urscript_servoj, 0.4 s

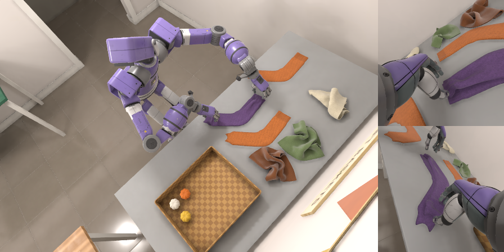R joints 89 37 -77 126 34 -81 62, 448 -18 56, 0 0 -100, 92 40 0, 47, tips 15 16 124, 21 78 125, 4 78 125, -13 78 122. L joints 92 47 -63 85 54 -60 28, 643 240 65, 0 1 -100, -99 16 0, 47, tips 15 -16 124, 21 -78 125, 4 -78 125, -13 -78 122. Torso joints 387. Base. Camera 885 -509 1311, -37 27 -89, 84 52 -19
servoj([1.5497, 0.6397, -1.3494, 2.2077, 0.5872, -1.4123, 1.0775]) # right
rq_move(131) # right
set_thumb([0.015, 0.016, 0.124]) # right
set_index([0.021, 0.078, 0.125]) # right
set_middle([0.004, 0.078, 0.125]) # right
set_ring([-0.013, 0.078, 0.122]) # right
servoj([1.6002, 0.8212, -1.1066, 1.4818, 0.9453, -1.0457, 0.4848]) # left
rq_move(130) # left
set_thumb([0.015, -0.016, 0.124]) # left
set_index([0.021, -0.078, 0.125]) # left
set_middle([0.004, -0.078, 0.125]) # left
set_ring([-0.013, -0.078, 0.122]) # left
set_torso([0.387])
set_base([0.000, 0.000, 0.0000])

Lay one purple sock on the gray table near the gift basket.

servoj([1.5941, 0.6849, -1.3371, 2.3176, 0.6421, -1.4751, 1.1179]) # right
set_index([0.021, 0.078, 0.126]) # right
servoj([1.6815, 0.8467, -1.0623, 1.4453, 1.0425, -1.1198, 0.3844]) # left
rq_move(129) # left
set_ring([-0.012, -0.079, 0.122]) # left
set_torso([0.386])
